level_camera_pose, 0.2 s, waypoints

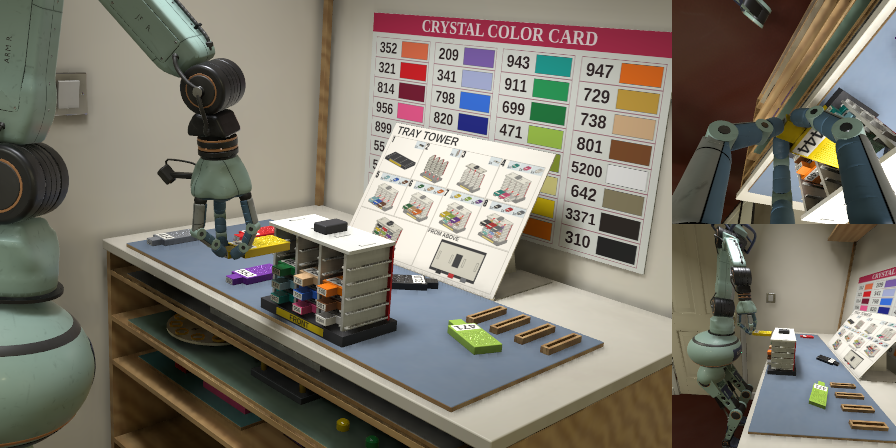R -150 380 1226, 8 99 8, 73 -11 68, 13, tips 0 -9 142, 18 6 146, -16 5 145. Base. Camera 527, 1 26 97, 100 -5 0
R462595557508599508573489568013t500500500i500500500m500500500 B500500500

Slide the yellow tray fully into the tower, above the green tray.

R462600559508599508568488572000t500510494i472492484m527493484
